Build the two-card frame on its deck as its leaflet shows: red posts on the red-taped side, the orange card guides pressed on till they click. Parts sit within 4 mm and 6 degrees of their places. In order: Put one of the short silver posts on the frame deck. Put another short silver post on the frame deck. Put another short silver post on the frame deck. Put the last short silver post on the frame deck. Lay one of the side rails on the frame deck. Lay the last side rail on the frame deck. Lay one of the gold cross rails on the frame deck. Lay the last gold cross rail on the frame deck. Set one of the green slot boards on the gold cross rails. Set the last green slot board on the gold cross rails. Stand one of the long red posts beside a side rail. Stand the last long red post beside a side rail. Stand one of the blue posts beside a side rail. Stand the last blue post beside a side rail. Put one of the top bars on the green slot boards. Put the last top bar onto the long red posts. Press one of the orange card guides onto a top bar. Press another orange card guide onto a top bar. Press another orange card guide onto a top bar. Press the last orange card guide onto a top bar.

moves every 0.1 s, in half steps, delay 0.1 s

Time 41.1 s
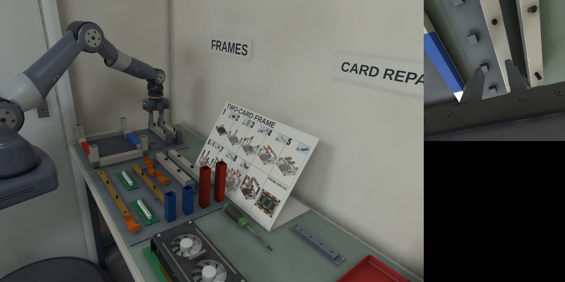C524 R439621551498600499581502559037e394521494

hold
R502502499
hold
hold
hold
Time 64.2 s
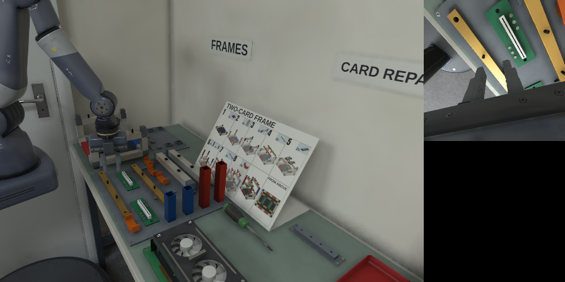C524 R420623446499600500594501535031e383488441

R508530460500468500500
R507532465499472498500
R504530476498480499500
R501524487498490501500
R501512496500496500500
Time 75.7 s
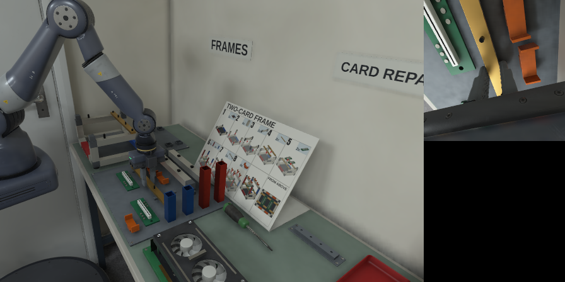C524 R450636450500600499580501560019e407504444

hold
R498486501
R497468503
R488444510
R478424519
R470414527
R464410533
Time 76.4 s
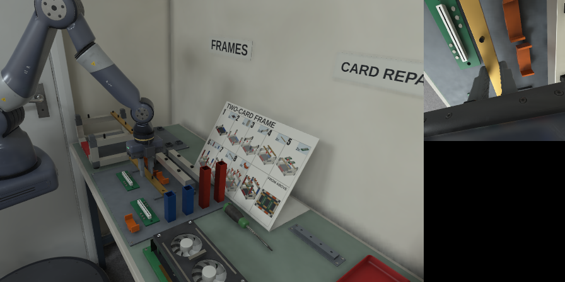C524 R447625452500600499580501560019e399497444

R458412537
R455418540
R446442546
R437464557
R431482565
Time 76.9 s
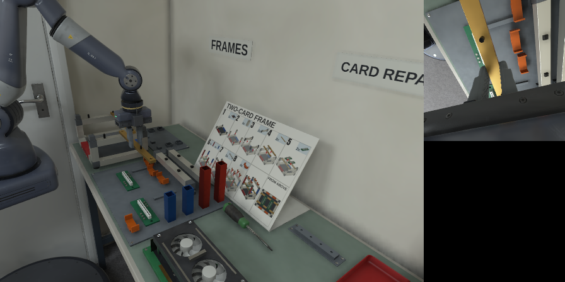C524 R436604463500600499580501559019e378486445

R426488569
R424490569502502501500
R422492570
R422494572
R422494572
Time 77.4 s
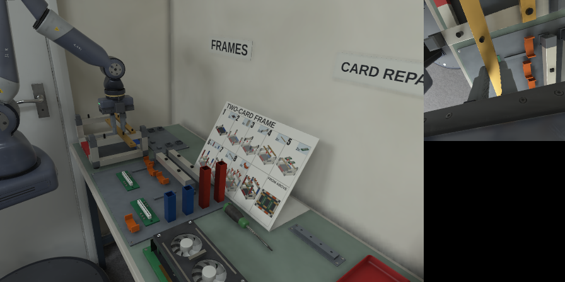C524 R416600481500600499581501559019e365483447

R422496572
R424496571
R424496571501502502500
R426498570
R434502562
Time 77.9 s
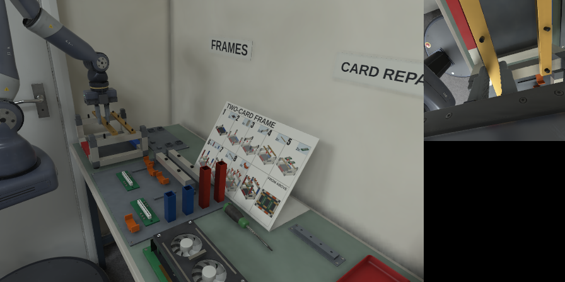C524 R395599500500600499581501558019e359482451

R446508551
R465514532
R484516517
R495510505
hold
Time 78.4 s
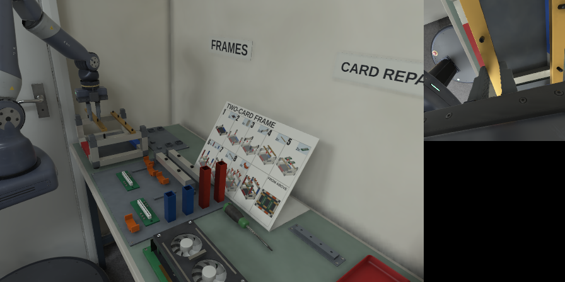C524 R383602512500600499581501558019e357484458

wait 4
R501500498
hold
hold
hold
R500500500
R500504500499500498500
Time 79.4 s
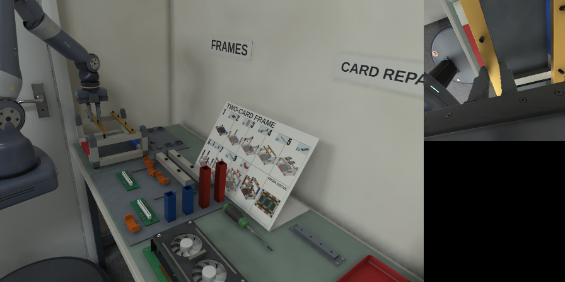C524 R383603512500600499581501558019e357484458

R499508502
R498510501
R500510500
R501510498
R501510498
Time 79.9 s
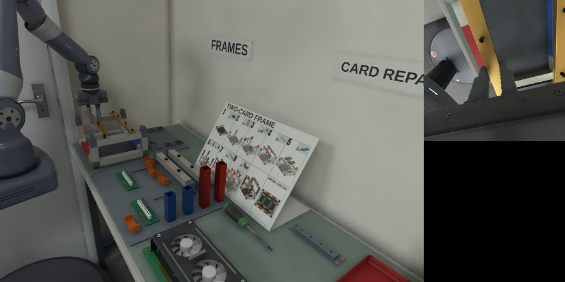C524 R383605513500600499581500558019e358485460

R501510498
R499510498
R499510498
R500510500
R502510499
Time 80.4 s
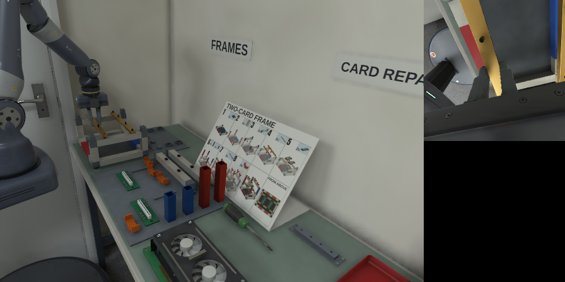C524 R383608512500600499582500558019e359485462

R502508499
R499504498
hold
hold
R499500498500500500512
R499498498
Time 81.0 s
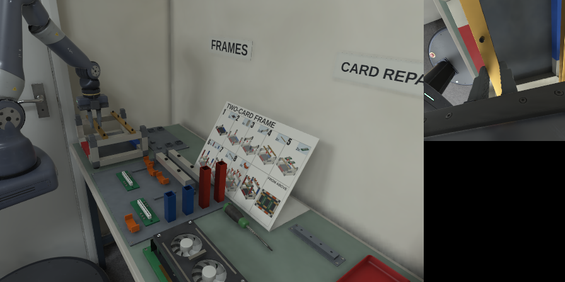C524 R383610512500600499582500558019e360486464

hold
hold
hold
R501486498
R505472495
R515460481
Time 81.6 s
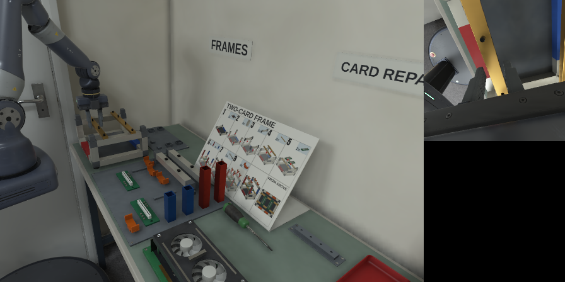C524 R383609512500600499581500558031e359486463

R529456463
R548466441
R560478425
R568490417
R567498419500500500489
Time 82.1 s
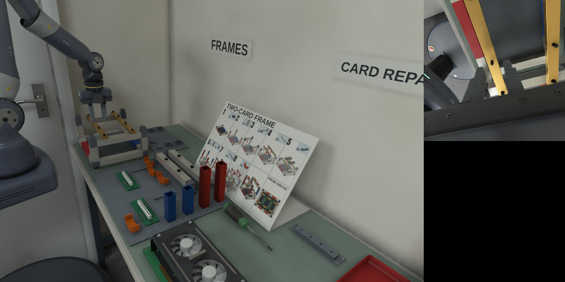C524 R392600501500600499582500558031e358482451

R568504417
R567512419
R562532425
R557554430
R554566435
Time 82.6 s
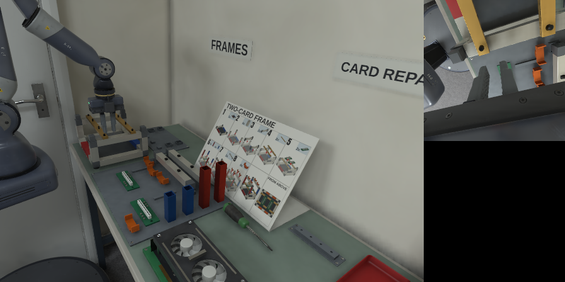C524 R410602480499600500582501558020e363482446

R553570435
R551568436
R549566438
R544562448
R536558457
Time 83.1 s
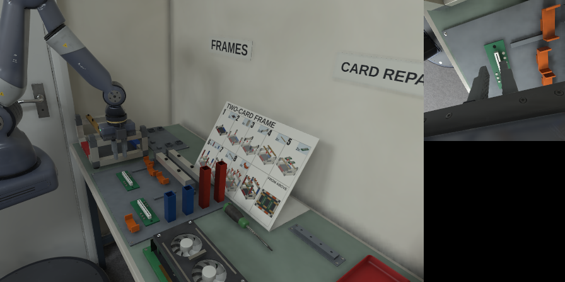C524 R424620463499600500581501558020e383489448

R522544475
R509530487
R501514496
hold
hold
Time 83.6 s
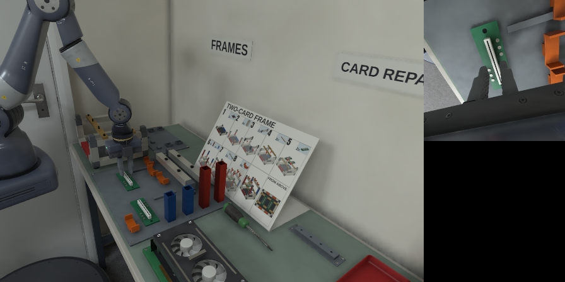C524 R429630456499600500581501558020e394495447

hold
hold
R501510502501500502500
R501520502
R501524502
R500520500
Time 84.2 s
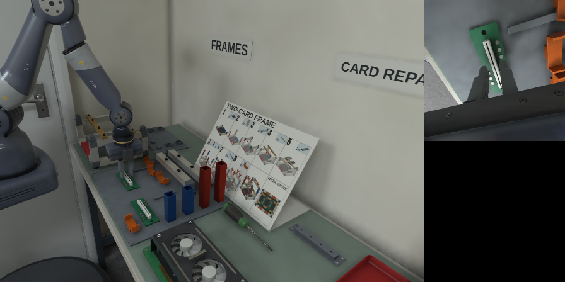C524 R429633457499600500581501558020e397496448

R500512500
hold
hold
R499498498500500500480
hold
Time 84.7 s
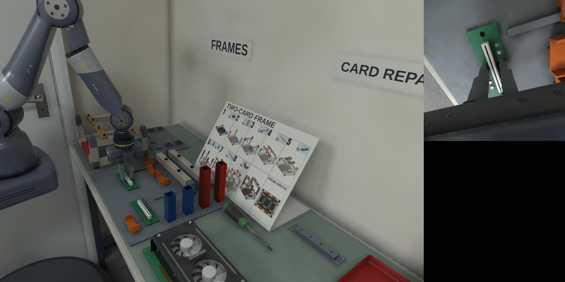C524 R429636457499600500581501558020e399498449

hold
R500500500
hold
hold
R498486501
R497468503502502499500
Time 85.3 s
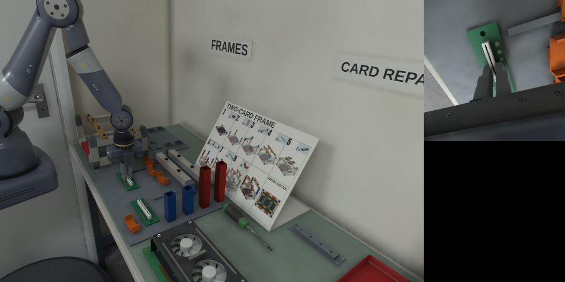C524 R429635457498600500581501558008e399498449

R490442515502510499500
R483422528500518500500
R475410538498522501500
R473406545500528500500
R470408548500530500500
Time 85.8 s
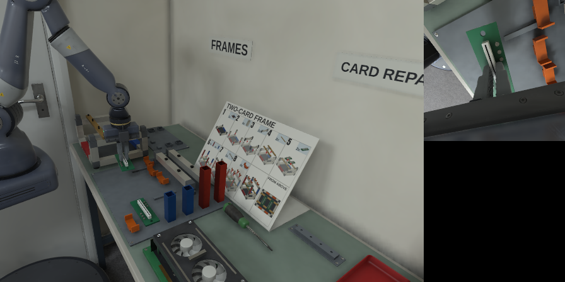C524 R425617463499600500589501546008e383489447

R470416550501530502500
R469438554502532501500
R467460559502536501500
R465476560501538502500
R465486560500538500500
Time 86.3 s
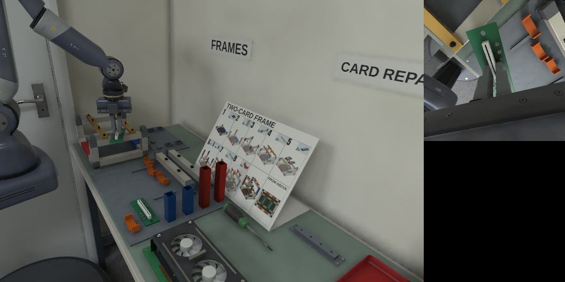C524 R417600478499600500599501517008e365483445

R463488562502538499500
R465490562502538499500
R465492562501538502500
R465494562501538502500
R465496562502538499500
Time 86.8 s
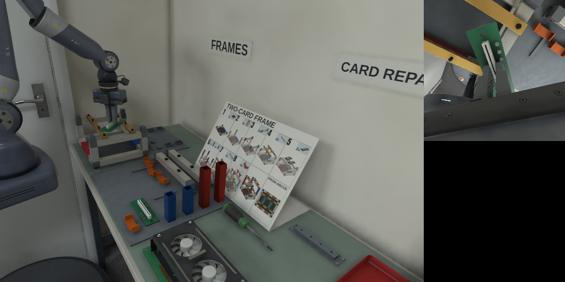C524 R407597495500600499598500481008e362483449

R463498560502538499500
R465498560501538502500
R465498560501538502500
R465498562502538499500
R463498562502538499500
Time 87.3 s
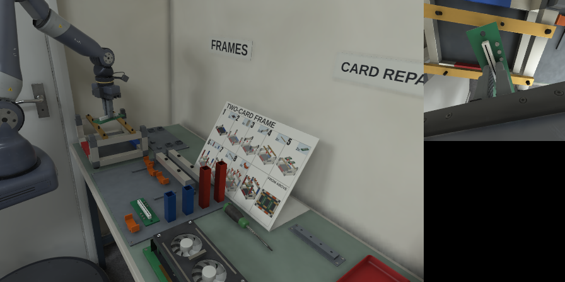C524 R397596512500600499585500448008e361484456

R465498560501538502500
R466498557501536502500
R469502552500534500500
R472506547502530499500
R481514530502518499500
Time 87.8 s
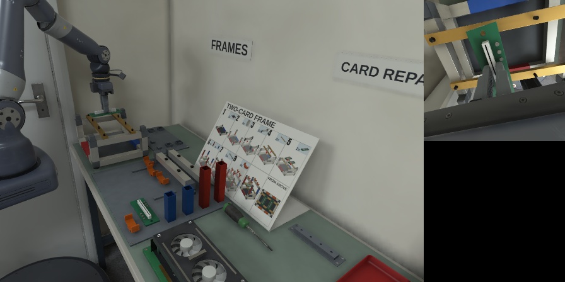C524 R388597527500600499564499423008e360487465

R492516515500510500500
R497512505
hold
R499498498502500501500
hold
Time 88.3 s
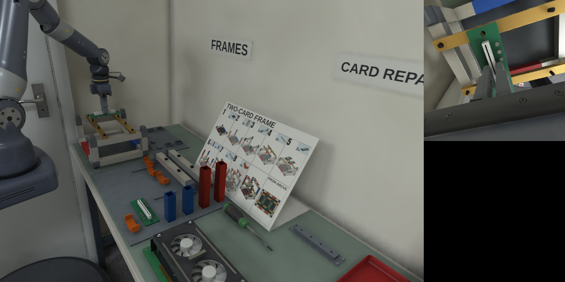C524 R386600531500600499558499419008e361488470

R501498498500500500500
hold
hold
R501504498
R501508498
R501510498
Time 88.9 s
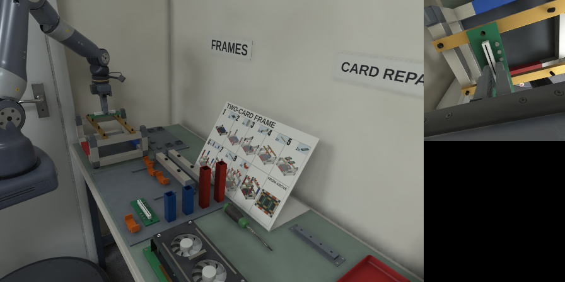C524 R387600531500600500558500419008e361488470

R501510498
R501512498
R499510498
R499510498
R499510498
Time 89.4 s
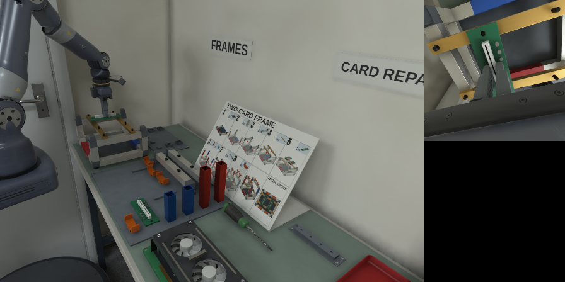C524 R387603531500600500558500419008e362489471

R501510498
R501506498
hold
hold
R499502498500500500512
R499500498
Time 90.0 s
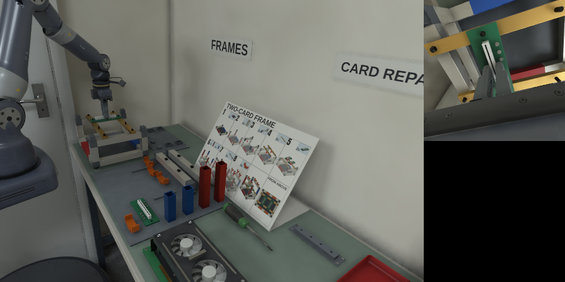C524 R387605531500600500558500419008e362490472

hold
hold
hold
R501484498500502500500
R504472493
R512468478500508500500
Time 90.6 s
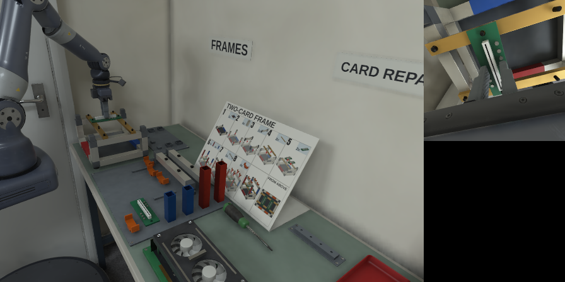C524 R387603531500600499557499418020e362490472

R522472461500514500500
R535484438500524500500
R546496419500532500500
R552506411500534500500
R553508406500534500500
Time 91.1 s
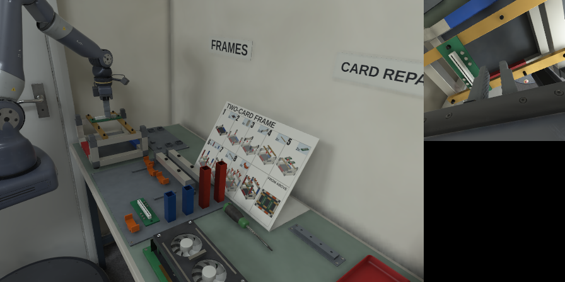C524 R395599516500600500540500408020e362486462

R553510408499534498500
R552510411499534498500
R550512411498534501500
R551514409498534501500
R552520411499534498500
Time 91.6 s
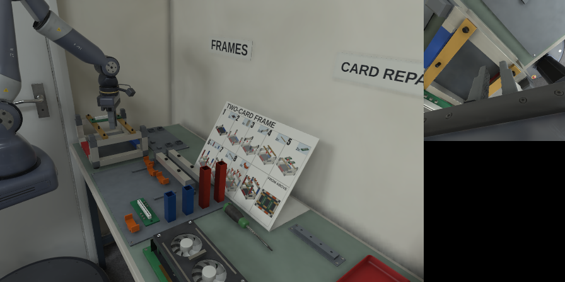C524 R409602492499600500509500400020e364484452

R551524409499536498500
R550528411500534500500
R551528413498534501500
R551528415498534499500
R552528413499534498500
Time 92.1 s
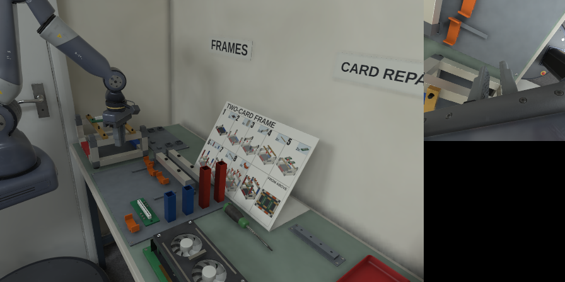C524 R423609468499600500476500403020e372485447

R552528411500532500500
R552528413498532501500
R551528413498534499500
R551528415499534498500
R552530411499534498500
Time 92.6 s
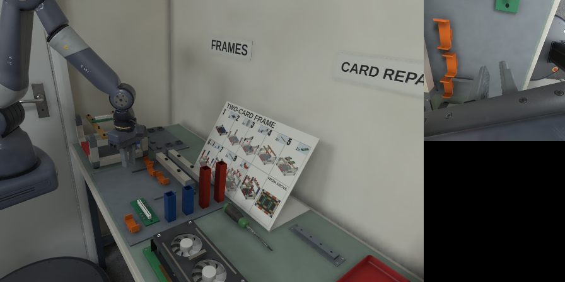C524 R436617445499600500448500415020e385489440

R552530411498534501500
R551528413498534501500
R549528416500532500500
R544530426499528498500
R535530440499522498500
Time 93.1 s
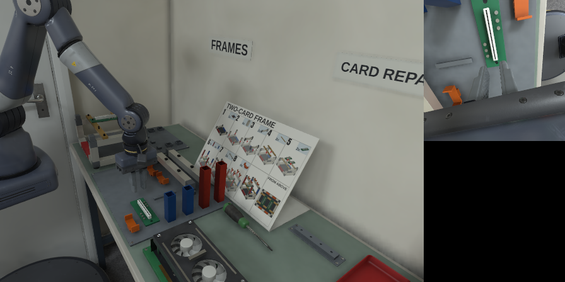C524 R450625422499600501424500435020e399497429

R521526463498514499500
R510520483498508499500
R503512495
R500502500500500500500
hold
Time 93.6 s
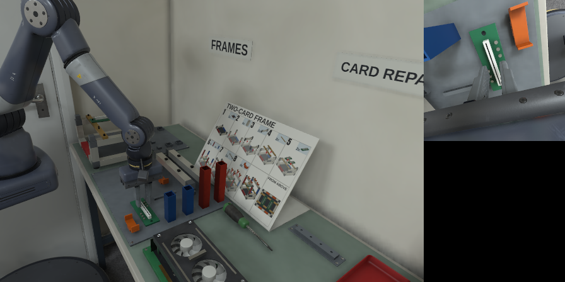C524 R454630415500600500418499443020e405502424

hold
R498500501
hold
R498500501
R497500503
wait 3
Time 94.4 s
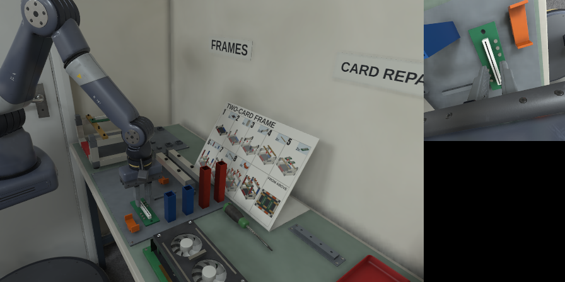C524 R454630415499600500418499442020e405502424

R500510500
R502522501
R502526501
R500520500
R498512501
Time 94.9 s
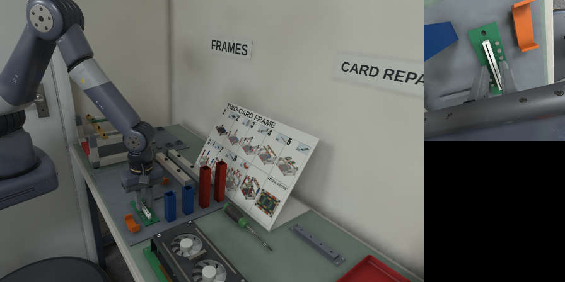C524 R454635415499600500418499442020e408505424

hold
hold
R498498499500500500480
hold
R500498500
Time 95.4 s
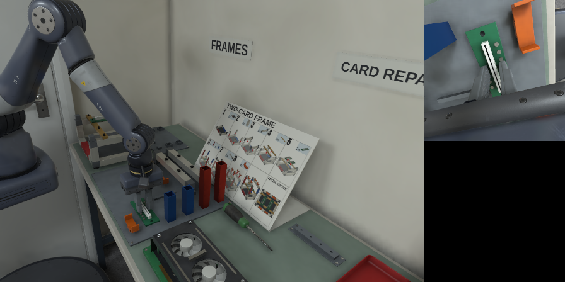C524 R454636415499600500418499442014e409506424

hold
hold
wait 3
R498486501
R495472505502496499500
R486460523502488499500
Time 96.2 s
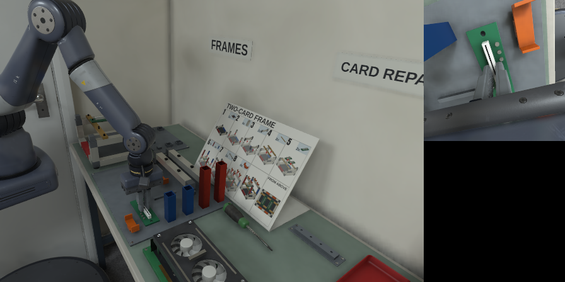C524 R454635415499600500418499442008e408505424

R474454542500482500500
R465452560498472501500
R460456571500466500500
R457460576500464500500
R455460577501464502500
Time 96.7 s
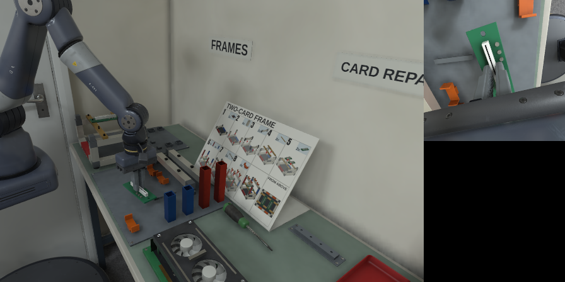C524 R447623428500600500432500427008e397496431

R455458577501464502500
R455460577502464499500
R455460577502464499500
R457460576501464502500
R459460576501464502500
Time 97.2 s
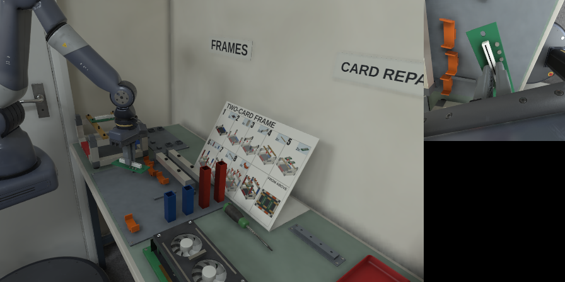C524 R435612448500600500460500408008e383488440

R457460576502464499500
R455460577502464499500
R457460576500464500500
R459464576501464502500
R459468576502464501500
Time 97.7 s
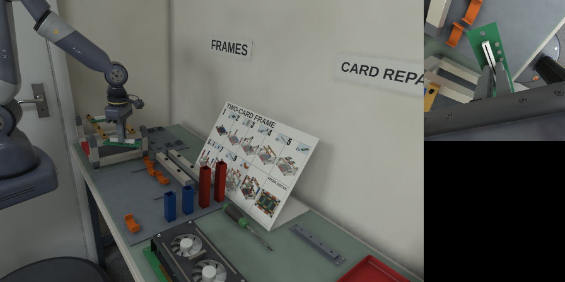C524 R424602469500600499493499400008e369483444

R457476576502464501500
R457486576500464500500
R457494576500464500500
R458496578500462500500
R459496576502464501500
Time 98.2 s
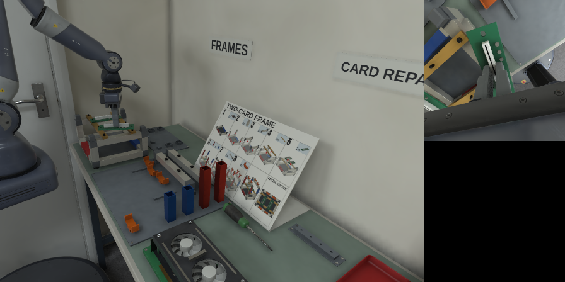C524 R412596489500600499527499404008e363483448

R458498574502464501500
R464502564500470500500
R469508554500474500500
R479514537502482501500
R488516518502490501500
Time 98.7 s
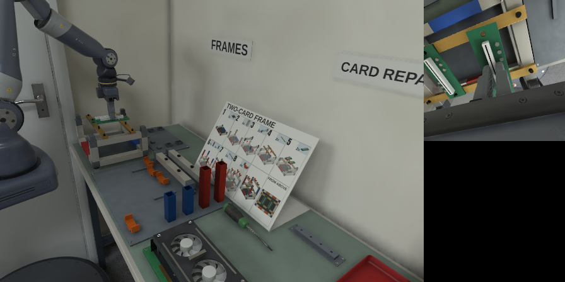C524 R402597508500600499554499416008e363484456

R495510505
R500502500
hold
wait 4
R501498498
hold
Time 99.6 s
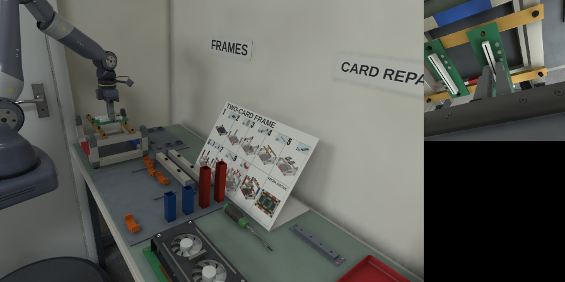C524 R401599510500600500558500419008e363485458

hold
hold
R502502499
R502506499499500498500
R502510501
R500510500
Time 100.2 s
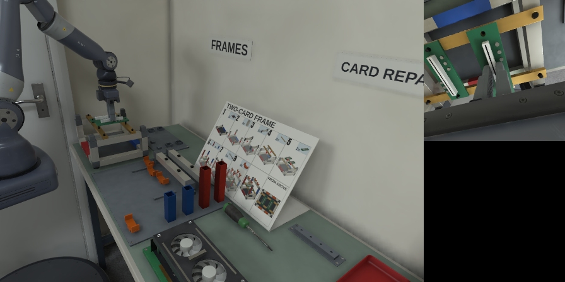C524 R401600510500600500558500419008e364485459

R500510500500502500500
R499510498
R499512498
R501512498
R501510498
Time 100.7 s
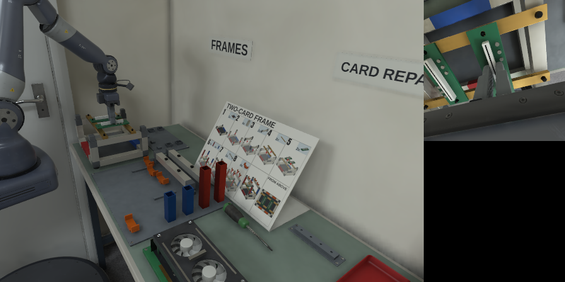C524 R401603511500600500557499418008e365486460

R499510498
R499508498
hold
hold
R499502498500500500512
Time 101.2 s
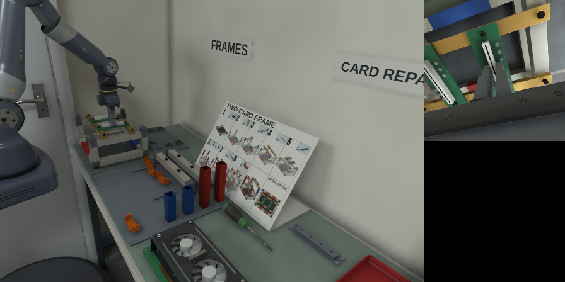C524 R401605511500600500557500418008e366486462

R499500498
hold
hold
hold
R501486498
R507472494
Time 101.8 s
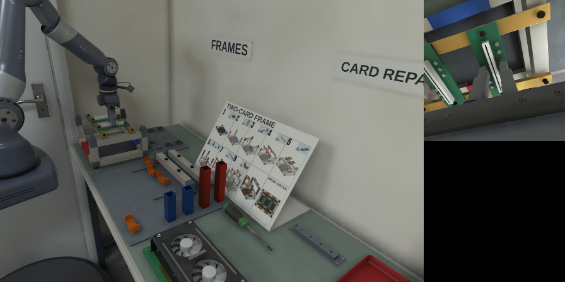C524 R401605510500600500557500418020e366486462

R520466484
R537470469501500498500
R557480451
R572490436503500495500
R579496432503500495500
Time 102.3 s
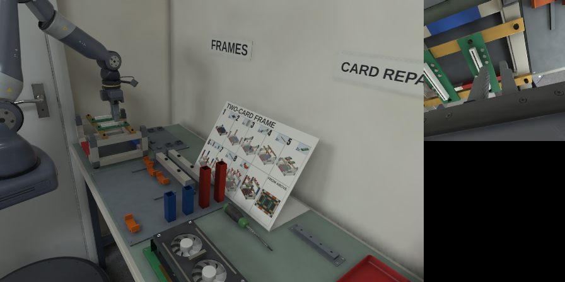C524 R409598504501600500558500418020e365485455

R582498429503500495517
R584498431503500495500
R584498431
R582498429501500496500
R580498430502500493500
